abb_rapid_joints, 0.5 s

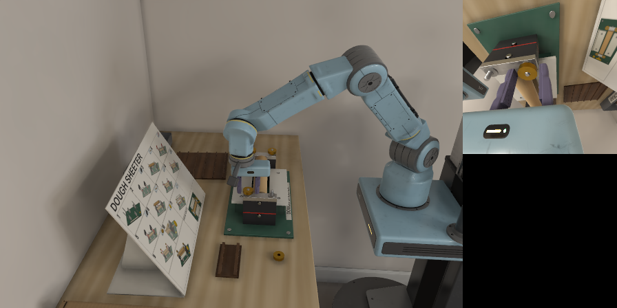R joints -37 38 -27 89 1 67 74, 581 191 128, 0 0 -100, 100 4 0, 38. Torso joints 517. Base. Camera 521 1126 783, 8 -86 -50, -100 -9 -1
MoveAbsJ [-37.3,38.3,-26.8,89.4,0.9,67.0,74.1], vmax, fine, tool0;
g_MoveTo 38.1;
Set_torso [517.1];
Set_base [0.0,0.0,0.0];

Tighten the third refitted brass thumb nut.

MoveAbsJ [-27.5,35.3,-7.9,90.8,-11.9,63.8,19.8], vmax, fine, tool0;
